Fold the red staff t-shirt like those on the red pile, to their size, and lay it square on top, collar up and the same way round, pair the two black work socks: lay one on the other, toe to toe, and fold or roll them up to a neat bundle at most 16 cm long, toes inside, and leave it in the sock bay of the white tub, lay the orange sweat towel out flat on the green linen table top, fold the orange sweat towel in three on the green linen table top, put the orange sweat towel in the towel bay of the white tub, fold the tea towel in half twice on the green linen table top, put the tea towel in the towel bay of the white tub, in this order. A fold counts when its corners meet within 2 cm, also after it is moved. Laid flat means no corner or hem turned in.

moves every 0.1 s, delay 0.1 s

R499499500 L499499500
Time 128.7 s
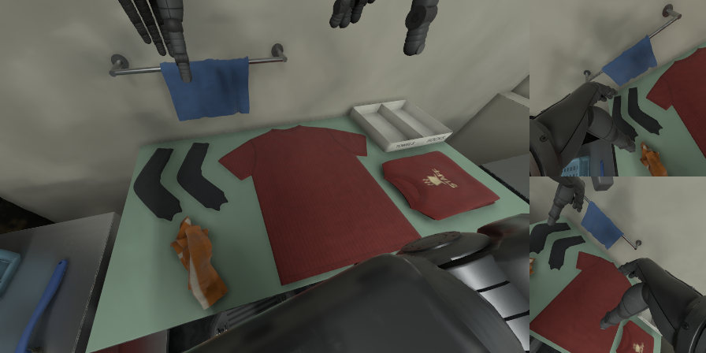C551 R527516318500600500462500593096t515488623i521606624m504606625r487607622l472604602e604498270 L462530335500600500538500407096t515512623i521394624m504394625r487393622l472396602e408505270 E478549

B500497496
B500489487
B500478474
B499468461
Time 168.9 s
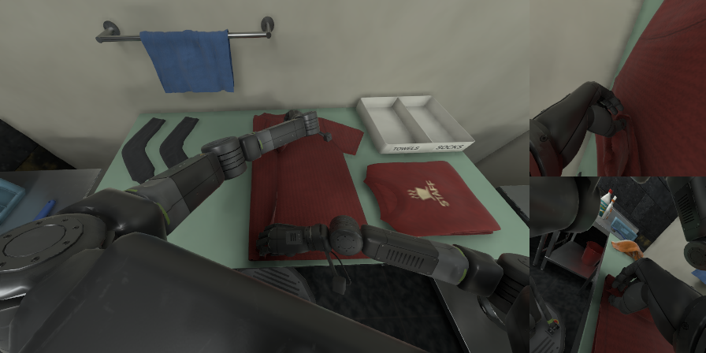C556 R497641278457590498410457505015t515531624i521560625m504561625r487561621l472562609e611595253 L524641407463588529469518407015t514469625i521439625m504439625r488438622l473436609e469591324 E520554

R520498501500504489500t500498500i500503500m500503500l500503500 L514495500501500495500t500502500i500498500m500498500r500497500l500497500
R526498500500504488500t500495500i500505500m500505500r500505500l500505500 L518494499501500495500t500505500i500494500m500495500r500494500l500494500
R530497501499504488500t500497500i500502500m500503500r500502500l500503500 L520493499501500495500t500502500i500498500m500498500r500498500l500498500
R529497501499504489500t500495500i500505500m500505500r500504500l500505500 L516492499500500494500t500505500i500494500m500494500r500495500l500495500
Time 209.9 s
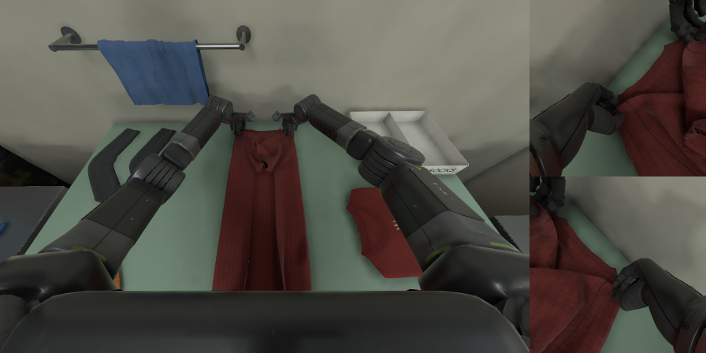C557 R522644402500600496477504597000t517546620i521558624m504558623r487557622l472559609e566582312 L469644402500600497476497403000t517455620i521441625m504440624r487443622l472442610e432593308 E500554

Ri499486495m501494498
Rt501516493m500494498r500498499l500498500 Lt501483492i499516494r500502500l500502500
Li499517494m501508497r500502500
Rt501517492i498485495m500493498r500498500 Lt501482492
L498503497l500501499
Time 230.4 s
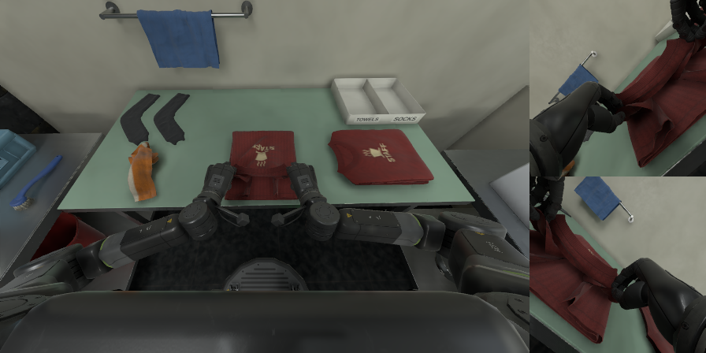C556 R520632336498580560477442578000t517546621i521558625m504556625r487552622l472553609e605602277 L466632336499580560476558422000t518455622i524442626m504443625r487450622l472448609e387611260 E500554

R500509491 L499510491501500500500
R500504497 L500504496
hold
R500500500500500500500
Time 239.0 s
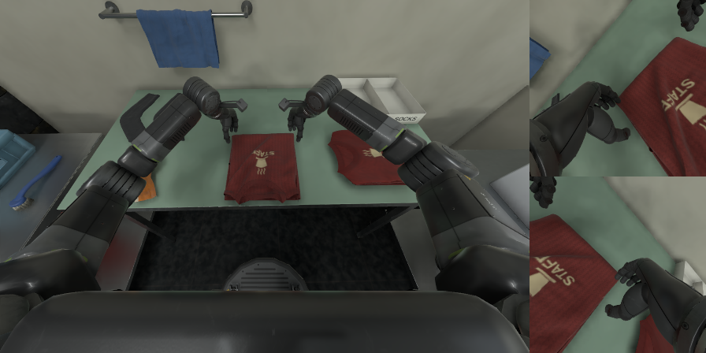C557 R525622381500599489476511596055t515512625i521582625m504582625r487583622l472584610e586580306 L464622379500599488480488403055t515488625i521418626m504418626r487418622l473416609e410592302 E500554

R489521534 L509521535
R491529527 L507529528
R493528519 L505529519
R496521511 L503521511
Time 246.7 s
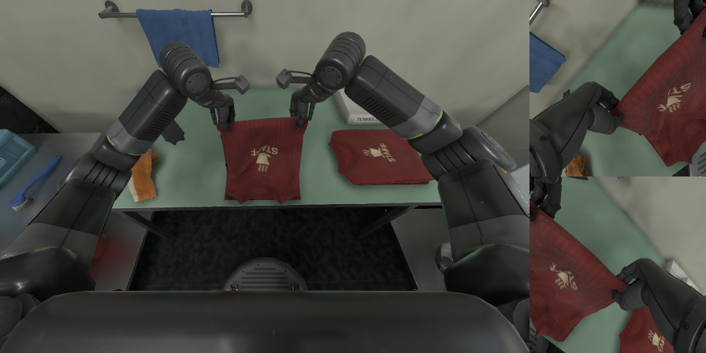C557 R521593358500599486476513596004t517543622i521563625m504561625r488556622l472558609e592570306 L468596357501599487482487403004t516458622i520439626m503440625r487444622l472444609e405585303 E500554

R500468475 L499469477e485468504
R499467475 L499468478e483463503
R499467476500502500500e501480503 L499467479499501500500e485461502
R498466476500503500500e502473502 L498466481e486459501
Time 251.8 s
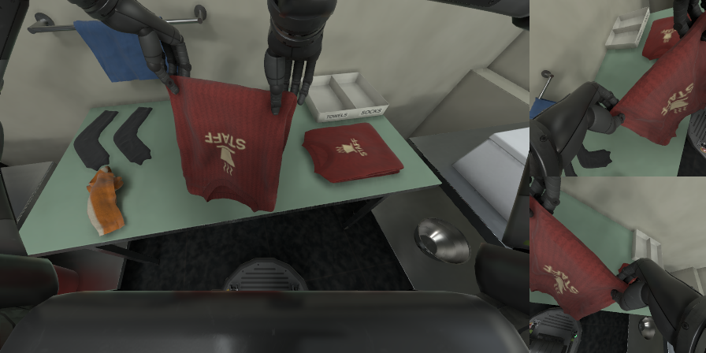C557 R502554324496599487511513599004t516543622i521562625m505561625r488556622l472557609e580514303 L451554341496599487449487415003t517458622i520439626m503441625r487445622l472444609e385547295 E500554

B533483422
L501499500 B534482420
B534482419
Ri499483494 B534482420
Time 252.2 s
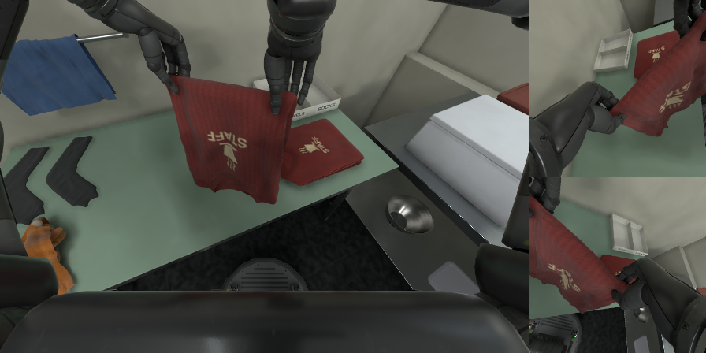C557 R502554324496599487511513599004t516543622i521562625m505561625r488556622l472557609e580514303 L451554341496599487449487415003t517458622i520439626m503441625r487445622l472444609e385547295 E500554

B533483422
R501498498 B531484426
B528486432
Ri499483494 B526487439
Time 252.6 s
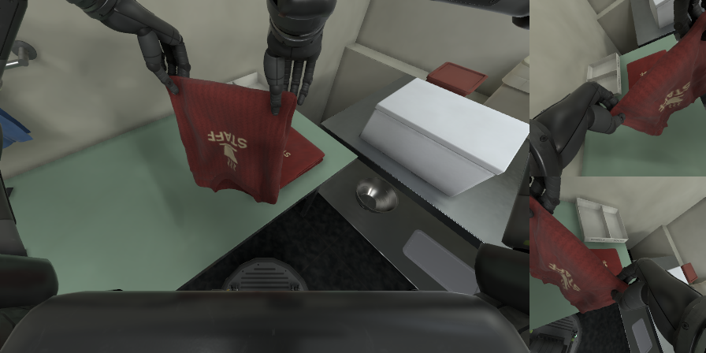C557 R501554324496599487511513599004t516542622i521562625m505561625r488556622l472557609e580513303 L450554340496599487449486415003t518458622i520439626m503441625r487445622l472444609e384547295 E500554

B523489446
B519491456
Rm500492497 B515493467
B510495477
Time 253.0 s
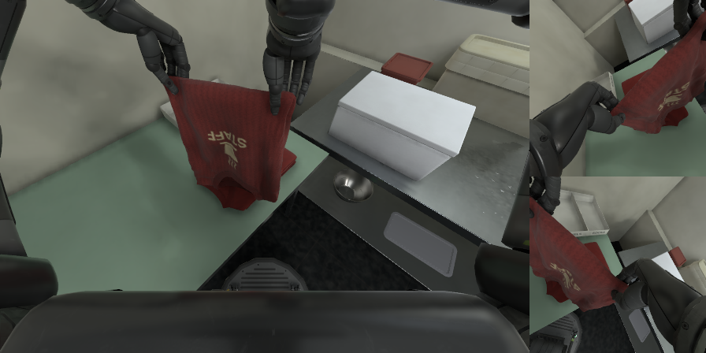C557 R501554323496599487511513599004t516542622i521562625m505561625r488556622l472557609e580513302 L450554340496599487449487415003t518458622i520439626m503441625r487445622l472444609e385547297 E500554

B505498488
Ri499482494
hold
hold
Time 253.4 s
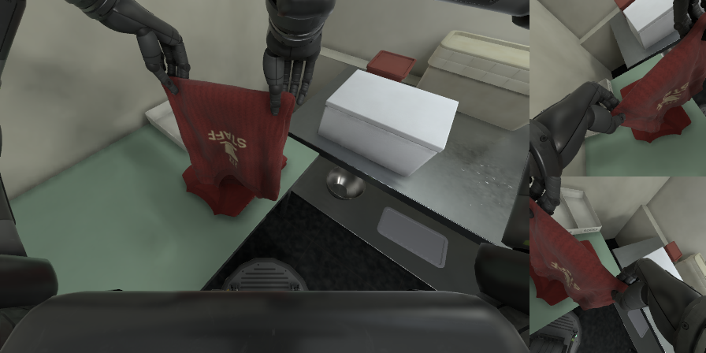C557 R501554323496599487511513599004t516542622i520562626m504561625r488556622l472557609e579513303 L450554340496599487449486415003t518458622i520439626m503441625r487445622l472444609e383547295 E500554

Rt503523489r500498500l500499500
hold
Rm500492497
hold
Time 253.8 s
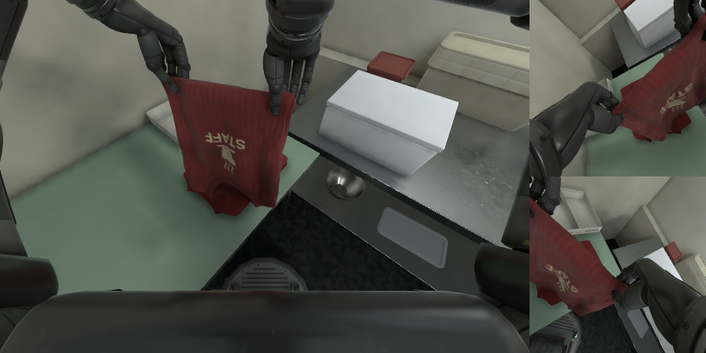C556 R501554324496599487511513599004t515542622i520561626m504560625r488556622l472557609e580513303 L450554341496599487449487415003t518458622i520439626m503441625r487445622l472444609e384547295 E500554

hold
hold
Ri500482493
L501499499
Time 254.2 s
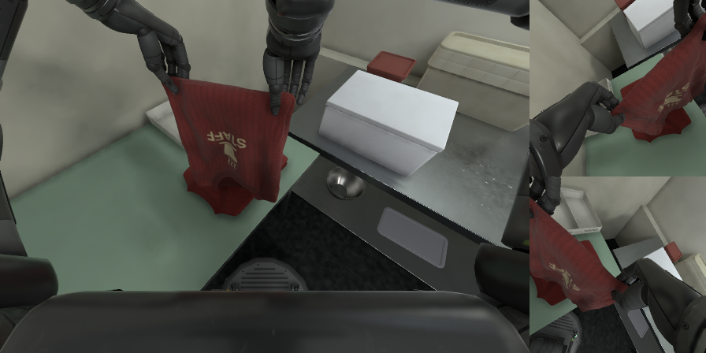C556 R501554324496599487511513599004t515542622i520561626m504560625r488556622l472556609e579513303 L450554341496599487449487415003t518458622i520439626m503441625r487445622l472444609e384547295 E500554

hold
hold
hold
hold
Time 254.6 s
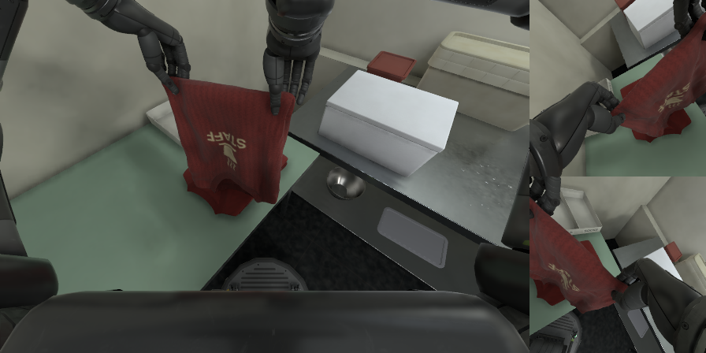C557 R501554324496599487511513599004t515542622i520561626m504560625r488556622l472556609e579513303 L450554341496599487449487415003t518458622i520439626m503441625r487445622l472444609e384547295 E500554

hold
hold
hold
hold
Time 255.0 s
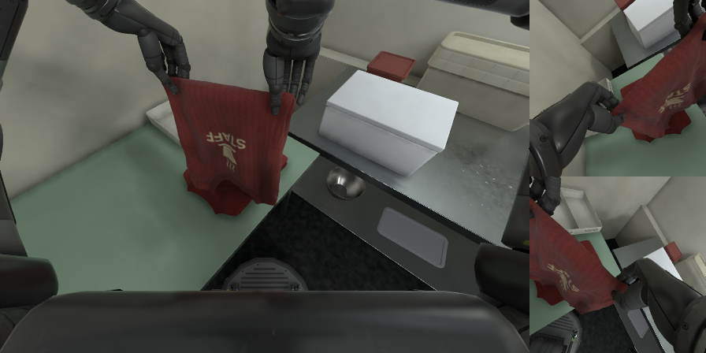C557 R501554324496599487511513599004t515542622i520561626m504560625r488556622l472556609e579513303 L450554341496599487449487415003t518458622i520439626m503441625r487445622l472444609e384547295 E500554

hold
hold
R500499498
R497499497500501500500 L498498499500501500500
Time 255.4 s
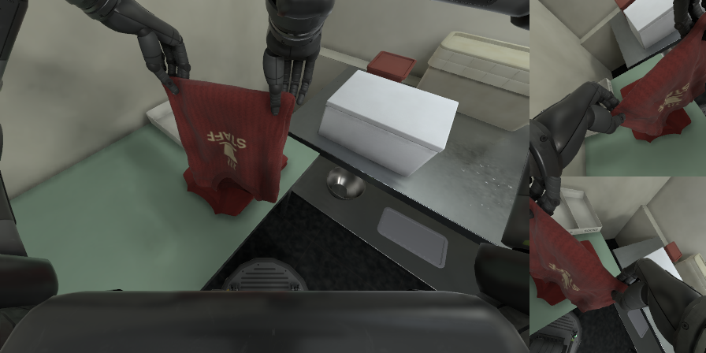C557 R501554324496599487511513599004t515542622i520561626m504560625r488556622l472556609e579513303 L450554341496599487449487415003t518458622i520439626m503441625r487445622l472444609e384547295 E500554

R493499495499502501500 L494498498499502501500
R485499492498503501500 L486499498498503501500
R476499488498505501500 L480499497498505501500
R470499485498506501500 L474499496498506501500
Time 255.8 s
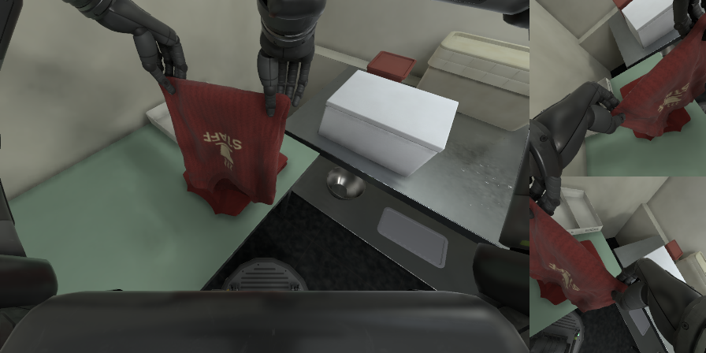C557 R498554323495599486513515598004t515542622i520561626m504560625r488556622l472556609e576513304 L448554340495599486448485416003t518458622i520439626m503441625r487445622l472444609e383548294 E500554

R467499482497507502500e467484498 L472499495497507502500
R468499481497507502500e468479493 L473499494496507502500
R469499480496507502500e467482493 L475499493496507502500
R471500480496507502500 L476499492497507502500
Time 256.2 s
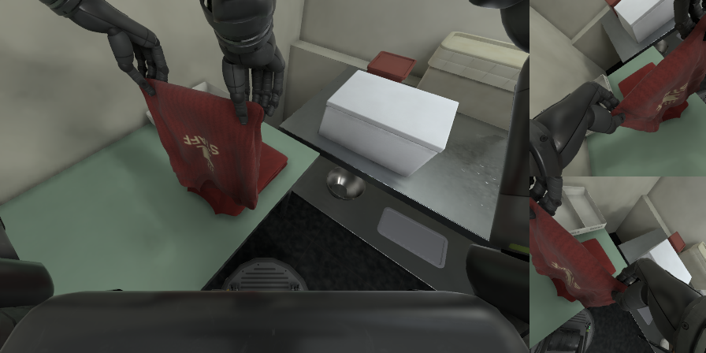C557 R488554317492598483520518596004t515542622i520561626m504560625r488556622l472556609e564507304 L439554339492598483442482421003t518458622i520439626m503441625r487445622l472444609e379549290 E500554

R471500480497507502500 L476500491497507502500
R472500479497507502500 L477500490497507502500e489496485
R472500478497507502500 L478500489497506502500e488494483
R473502476497507502500e470487487 L479501487498506502500e488496483
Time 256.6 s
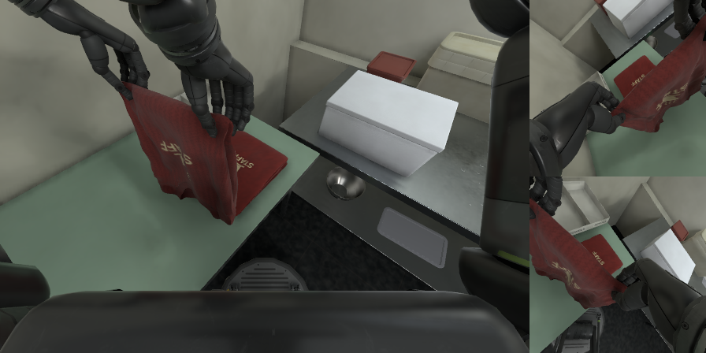C556 R475555310489597480528523593004t515542622i520561626m504560625r488556622l472556609e551504302 L429555336489597480435477428003t518458622i520439626m503441625r487446622l472444609e375549285 E500554

R474505475498506502500e471480478 L480504486498506502500e489502484
R474507476498506502500e471479476 L480506485498506502500
R475509476498506502500e470489483 L481509484498506502500
R476510477498506502500e471497489 L482511485498505501500
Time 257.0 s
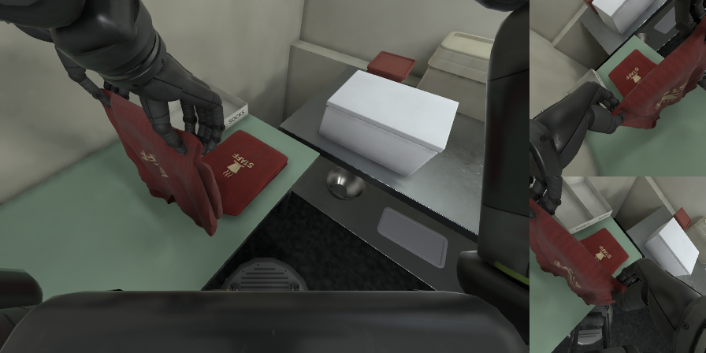C556 R463556300484596477537527589004t515542622i520561626m504560625r488556622l472556609e540498296 L419556331484596477429473435003t518458622i519439626m503441625r487446622l472444609e371548279 E500554

R479511478498505501500 L485511486498505501500
R486508484499503501500 L489508489498504501500
R492505489499502501500 L494504492
R498501495
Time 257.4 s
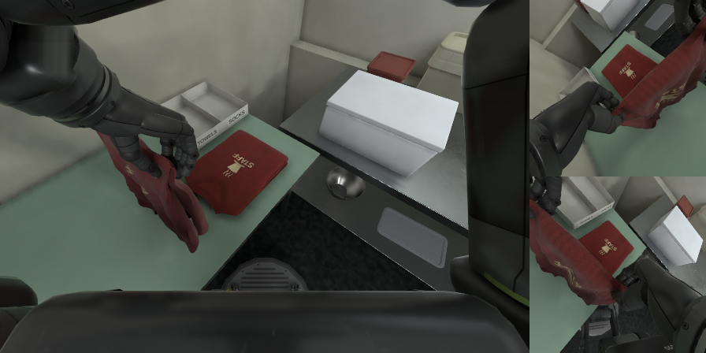C556 R454561292481595476542530586004t515542622i520561626m504560625r488556622l472556609e531497293 L413561326481595476425470440003t518458622i519439626m503442625r487446622l472444609e368551273 E500554

R500500497 L501499499
hold
hold
hold
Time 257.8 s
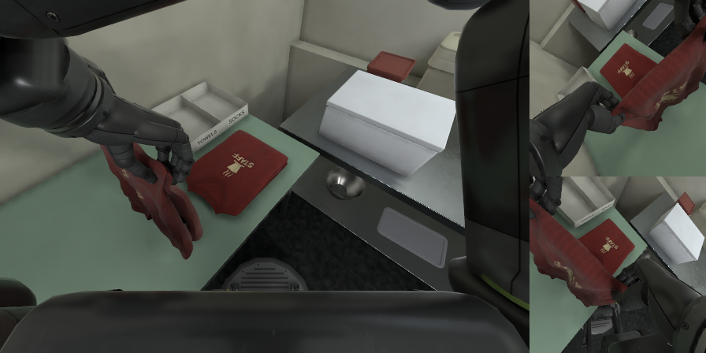C556 R453561291480595476543530585004t515542622i520561626m504560625r488556622l472556609e530497292 L412561325481595476425470441003t518458622i519439626m503442625r487446622l472444609e367551272 E500554

hold
hold
R503498500 L502498500
hold
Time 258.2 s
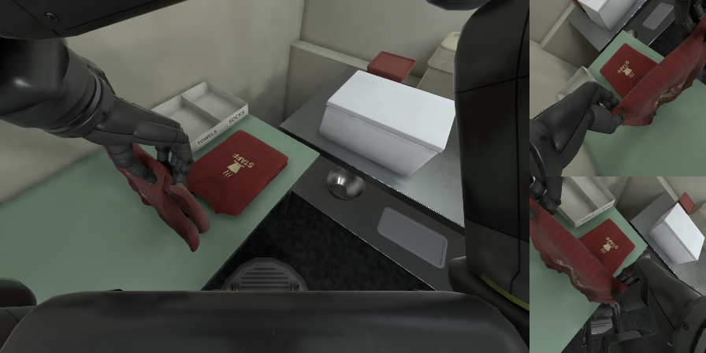C556 R453561291481595476543530585004t515542622i520561626m504560625r488556622l472556609e530497292 L412561325481595476425470441003t518458622i519439626m503442625r487446622l472444609e367551272 E500554

hold
hold
L501499500
hold
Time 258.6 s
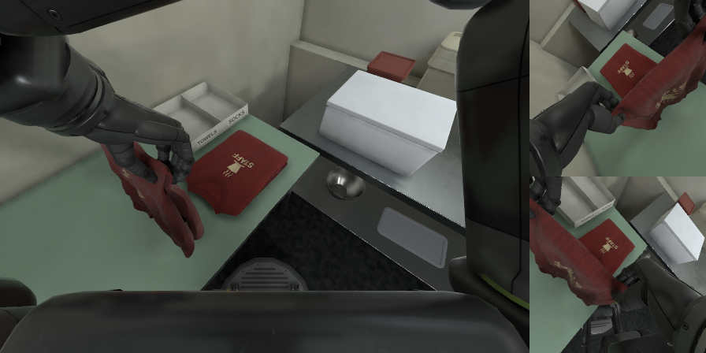C556 R453561291480595476543530585004t515542622i520561626m504560625r488556622l472556609e530497292 L412561325481595476425470441003t518458622i519439626m503442625r487446622l472444609e367551272 E500554

hold
hold
hold
hold
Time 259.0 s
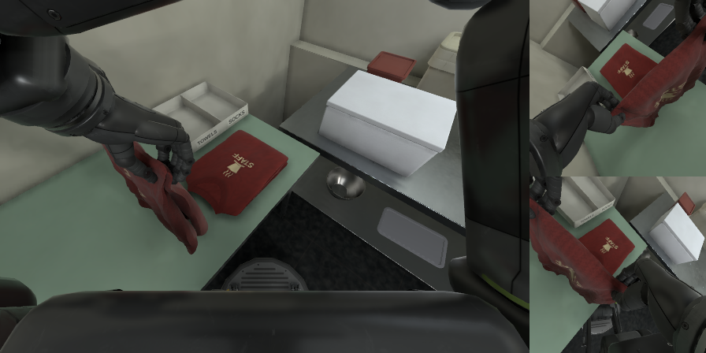C556 R453561291480595476543530585004t515542622i520561626m504560625r488556622l472556609e530497292 L412561325481595476425470441003t518458622i519439626m503442625r487446622l472444609e367551272 E500554

hold
hold
hold
hold
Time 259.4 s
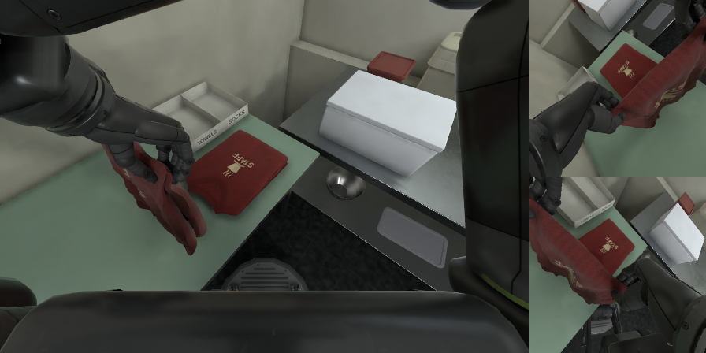C556 R453561291480595476543530585004t515542622i520561626m504560625r488556622l472556609e530497292 L412561325481595476425470441003t518458622i519439626m503442625r487446622l472444609e367551272 E500554

hold
R503502501 L502501501
R504505503 L504504503
R507511506501500500500 L507511506501500500500
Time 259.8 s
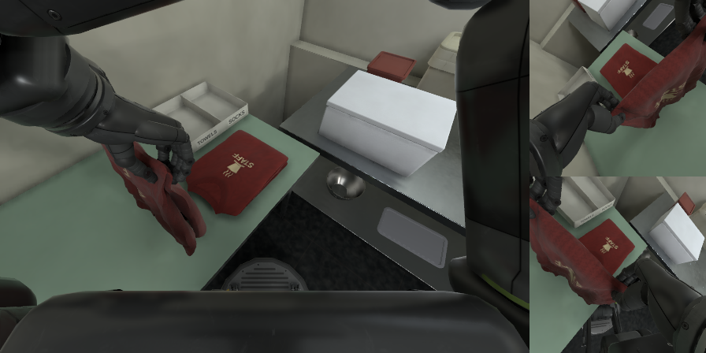C556 R454561291480595476543530585004t515542622i520561626m504560625r488556622l472556609e530498293 L412561325481595476425470441003t518458622i519439626m503442625r487446622l472444609e367551272 E500554

R510515510501500499500 L510515510
R512518513 L512518513501500499500
R513518515501500499500 L513518515
R515517516e508511513 L514517516501500499500
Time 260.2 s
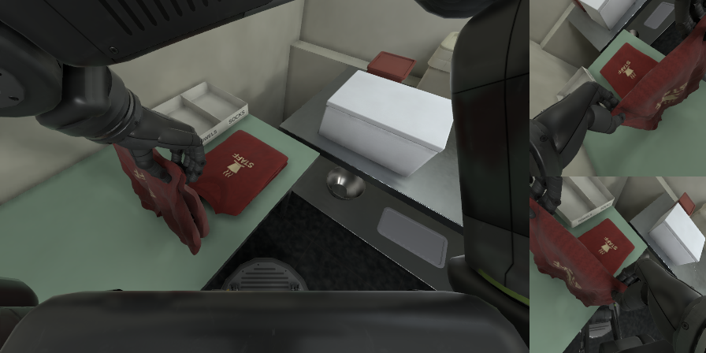C556 R456567295481595477543529586004t515542622i520561626m504560625r488556622l472556609e532499295 L415567329481595477425471441003t518458622i519439626m503442625r487446622l472444609e368553273 E500554

R517516517502500499500e510516517 L515516518502500499500
R517514518e512516516 L517513519
R518513519502501499500e512518516 L517513520502500499500
R518512520e513520517 L518512520
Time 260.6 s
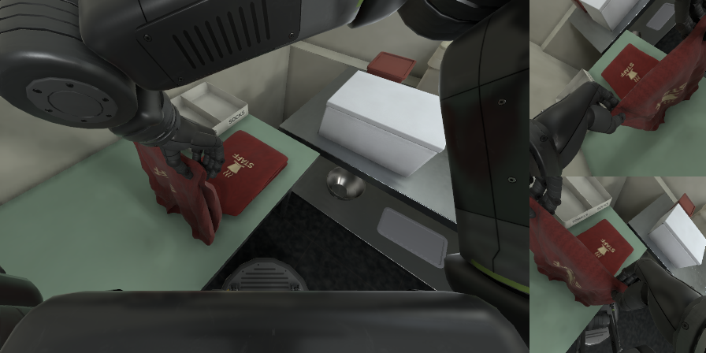C556 R462574301482596478543527586004t515542622i520561626m504560625r488556622l472556609e536505301 L421574335483596478424473440003t518458622i519439626m503442625r487446622l472444609e370555278 E500554

R518512520502500499500e514523518 L517512520502500499500
R518512520e514524517 L518512519
R517513519501500498500e513519513 L517512519502500499500
R517513518502500498500e512514509 L517512518502500499500
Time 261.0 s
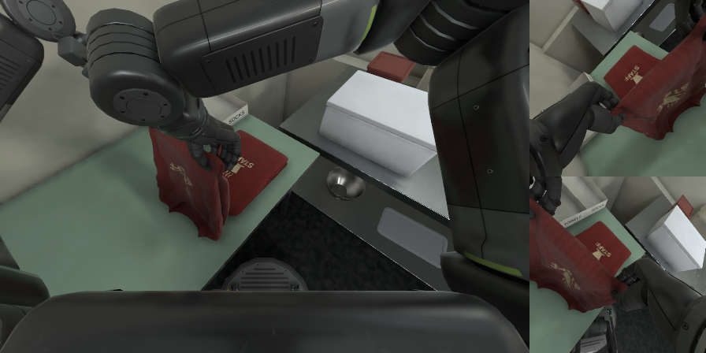C556 R468579310483597480543525586004t515542622i520561626m504560625r488556622l472556609e543513308 L427579343484597480424475440003t518458622i519439626m503442625r487446622l472444609e374557284 E500554

R516514517e511510506 L516514517502500499500
R516515516502500499500e512508505 L515516517502500499500
R516516517 L515516517502500499500
R516516517502500499500 L515516517502500499500
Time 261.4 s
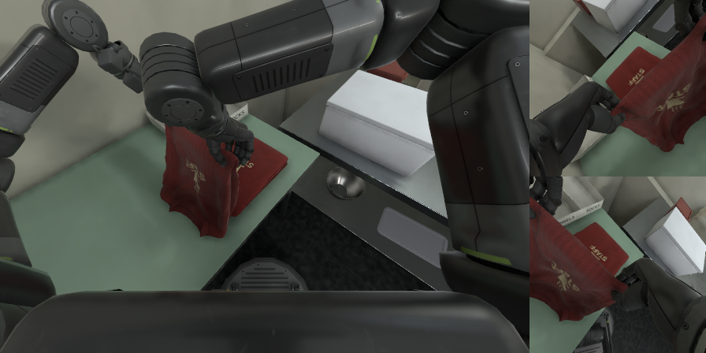C557 R473584316485597482544523587004t515542622i520561626m504560625r488556622l472556609e548518310 L432584350485597482424477440003t518458622i519439626m503442625r487446622l472444609e378560289 E500554

R515517516502500499500 L516516516502500499500
R515517516 L515517517502500499500
R515518516502501499500 L515517516
R515518516502501499500 L514518516502500499500
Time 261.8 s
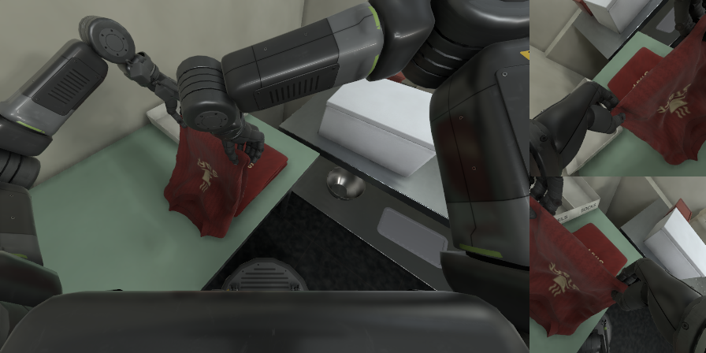C556 R480592324487598484544521587004t515542622i520561626m504560625r488556622l472556609e552521312 L438592358487598484423479439003t518458622i519439626m503442625r487446622l472444609e382563293 E500554

R515518515502500498500 L514518515502500498500
R514517514 L513517514
R512516512501500499500 L511516513501500499500
R509512509 L509512509
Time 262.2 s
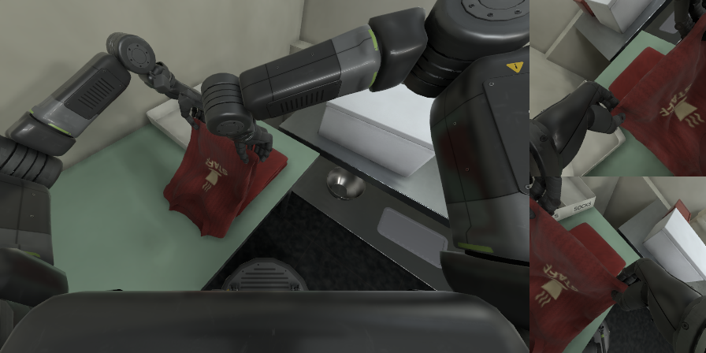C557 R485599330489598486545518588004t515542622i520561626m504560625r488556622l472556609e555525314 L443599364488598485423482439003t518458622i519439626m503442625r487446622l472444609e387566297 E500554

R506507506 L506507505501500500500
R504503502501500500500 L503502502
hold
hold
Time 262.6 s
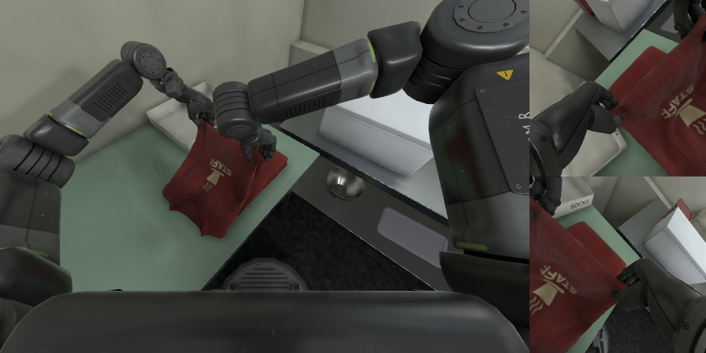C557 R487603333489598486545517588004t515542622i520561626m504560625r488556622l472556609e557528314 L446603367489598486423483439003t518458622i519439626m503442625r487446622l472444609e389568298 E500554

hold
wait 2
R502500500 L502500501
R504503502e501500500 L504503502
R507508506e500501500 L507507506501500500500
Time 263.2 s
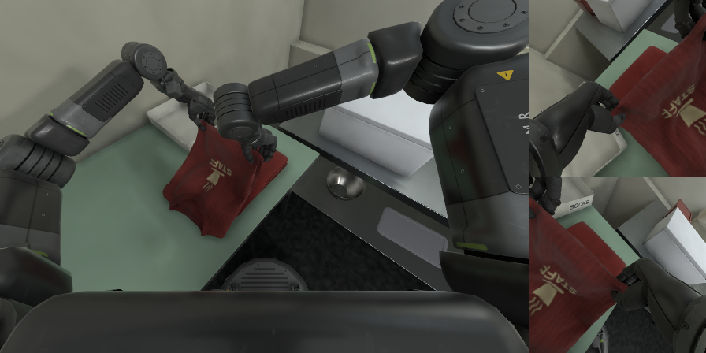C557 R487603333489598487545517588004t515542622i520561626m504560625r488556622l472556609e557528315 L446603367489598486423483439003t518458622i519439626m503442625r487446622l472444609e389568298 E500554

R509511509501500499500e502504501 L509511509501500499500
R511514512 L511514512
R512515513 L512516513
R513516513501500500500 L513516513501500500500
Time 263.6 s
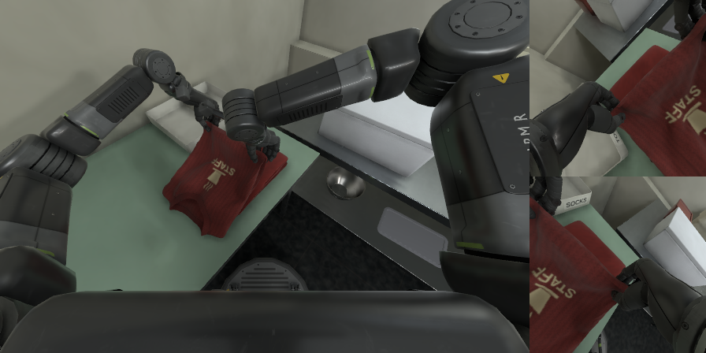C557 R490608338490599487545516588004t515542622i520561626m504560625r488556622l472556609e558529315 L449608371490599487423484439003t518458622i519439626m503442625r487446622l472444609e392570300 E500554

R514516513 L513516514e514503508
R513516513501500499500 L512515514502500499500
R513516513 L512515514
R512516513501500499500 L512515513
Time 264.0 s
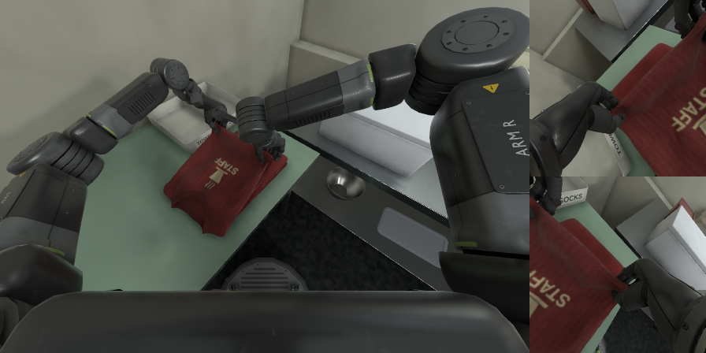C557 R495615343491599488545515588004t515542622i520561626m504560625r488556622l472556609e561533316 L454615377491599488422485439003t519458622i519438626m503441625r487446622l472444609e398572304 E500554

R513515514 L513515514501500500500
R514515514502501500500 L513515514
R513515514 L513515514502500499500
R513516514502500499500 L513515513
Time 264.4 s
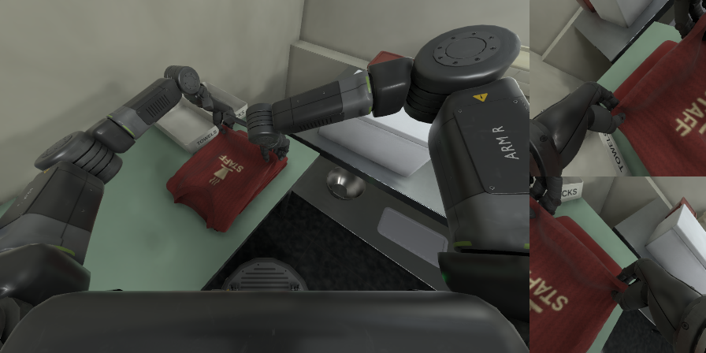C557 R500621349491599489545514588004t515542622i520561626m504560625r488556622l472556609e563538316 L458621383491599489422486439003t519458622i519438626m503441625r487446622l472444609e405574307 E500554

R513516514 L512515514502499499500
R513515514501500499500e509518501 L513515514
R514515513501500499500e509520501 L513515514502500499500
R513514513502500499500 L512514513
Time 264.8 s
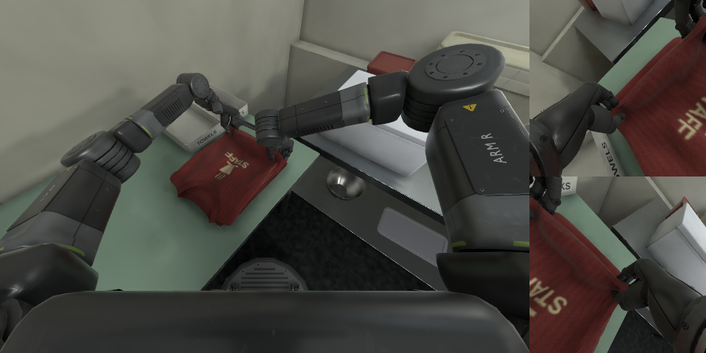C557 R504628355492599490545512588004t515542622i520561626m504560625r488556623l472556609e566543317 L463628388492599490423488438003t519458622i519438626m503441625r487446622l472444609e412577310 E500554

R511512512 L511512512
R508509509 L508508508
R506505505 L505504505
L502501502501500499500
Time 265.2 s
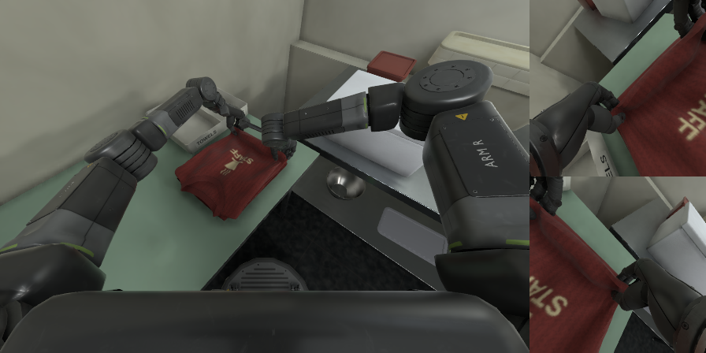C557 R508633359493599492545511589004t515542622i520561626m504560625r488556623l472556609e568548317 L467633393493599491422489438003t519458622i519438626m503441625r487446622l472444609e421577312 E500554

R501500500
hold
hold
hold
L501499499
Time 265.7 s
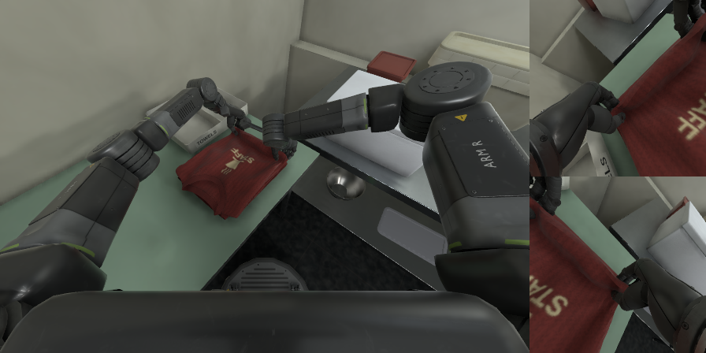C557 R508633360493599492545511589004t515542622i520561626m504560625r488556623l472556609e568548317 L467633393494599492422490438003t519458622i519438626m503441625r487446622l472444609e422578312 E500554

hold
hold
hold
hold
hold
hold
hold
hold
R501499499
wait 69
R502501500 L501501501
R503503502t503522490i500483494 L503502502t500479490i501517494m501507497
Rt503519492i500485495m501493497 L503502502t499482492i501516495m501506498
R503500502t502517493 L502500501t499484493i500515495
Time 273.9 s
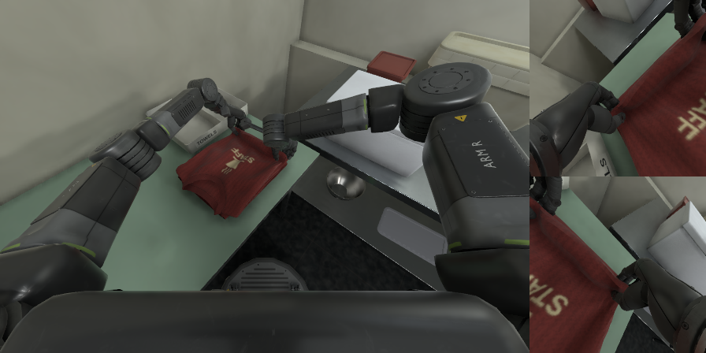C557 R509634360493599492545511589004t515542622i521561626m504561625r488556623l472556609e568549317 L467634394494599492422490438003t519458622i520438626m503441625r487446622l472444609e423578313 E500554

Rt501512496i499488496m500494498r500500499l500501500 L501499501t498489496i499512496m501505498r500499500l500499500
Rt500500499i499495498m500498499r500503499l500505500 L502498500t497500500i500506498m500501499r500496500l500495500
R501498500t500492501i499500499m500501499r500506499l500506500 L502498500t496508502i500501500m500498500r500493499l500494500
R501498501t499492501m500500499l500505500 L502498500t496508502l500494500
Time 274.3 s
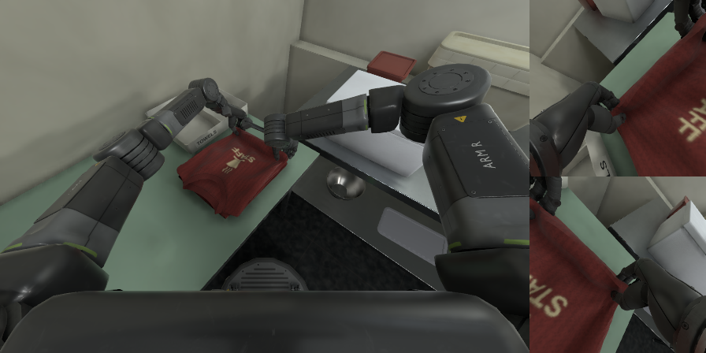C557 R509634361493599492545511589005t515540623i521561626m504561626r487557622l472558609e568549317 L468634395494599492422490438005t519460623i521439626m504441625r487444622l472443609e425577313 E500554

R501498501t499490502i500504500m500504500r500506500l500506500 L502498500t496510501i500497500m500495500r500494500l501493500
R501499501t499492501 L502498500t497506500i500499499m500499500r500498500l501497500
R501499501t500490500i500505500m500505500r500505500l500505500 L502498500t498509499i500495499m500495500r500495500l500495500
R502499502t500496500i500501500m500502500r500502500l500502500 L502498500t499504499i500499500m500499500r500499500l500499500
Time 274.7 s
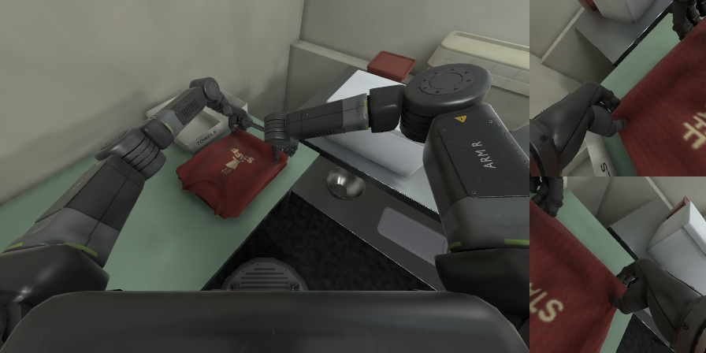C557 R509634361493599492545511589020t515529625i521564625m504564625r488564622l472566609e568549317 L469634395494599492422490438018t514471625i521437626m504437625r487437622l473435609e425577313 E500554

R502499502t500497500i500504500m500504500r500504500l500505500 L503498501t500506499i500495500m500494500r500494500l500494500
R502498502 L503499501t501501500i500497500m500497500r500497500l500496500
R502498502t500498500i500505500m500505500r500505500l500505500 L503499501t501503501i500494500m500494500r500494500l500494500
R502498502t500499500i500502500m500502500r500502500l500502500 L503499500t501501501i500496500
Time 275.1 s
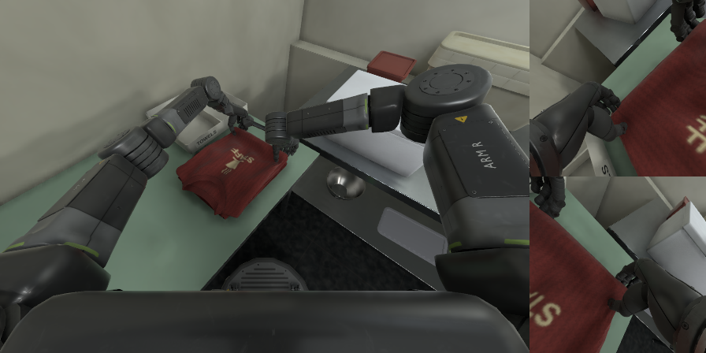C557 R510634362493599492545511589029t515524625i521568625m504568625r488568622l472571609e569549317 L469633396494599492422490438029t514477624i521433625m504432625r487432621l472430609e427577314 E500554

R502499502t500496500i500504500m500505500r500505500l500504500 L503498501t501503500i500495500m500495500r500495500l500495500
R502499502t500498500i500502500m500502500r500502500l501502500 L503498501t500501500i500498500m500498500r500498500l500498500
R502498502t500495500i500505500m500505500r500505500l501505500 L503498501t500504500i500495500m500496500r500495500l500495500
R501498502t500498500i500502500m500502500r500502500l500502500 L503498500t500502500i500498500m500498500r500498500l500498500
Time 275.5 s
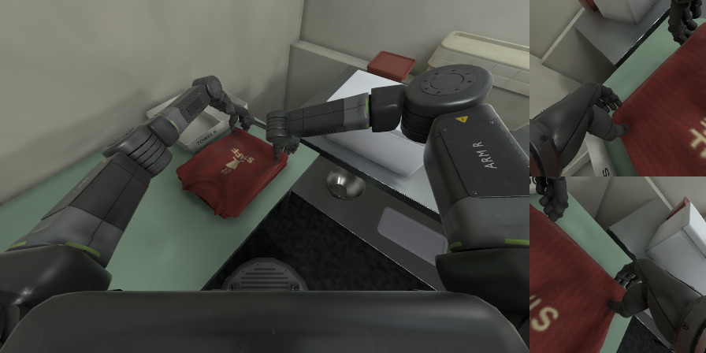C557 R511633363493599492545511589036t515521625i521572625m504573625r487573622l472575609e569549317 L470633397494599492422490438037t515479624i521427625m504427625r487427622l472425609e430576314 E500554

R501497502t501495500i500505500m500505500r500505500l500505500 L502497500t500505500i500495500m500495500r500495500l500495500
R501495501t501498500i500502500m500502500r500502500l500502500 L502494500t500502500i500499500m500498500r500499500l500499500
R501484501t500496500i500504500m500504500r500504500l500504500 L501483500t500504500i500496500m500496500r500496500l500496500
R501472500t500498500i500502500m500501500r500502500l500502500e502481498 L501470499t500502500i500498500m500499500r500498500l500499500
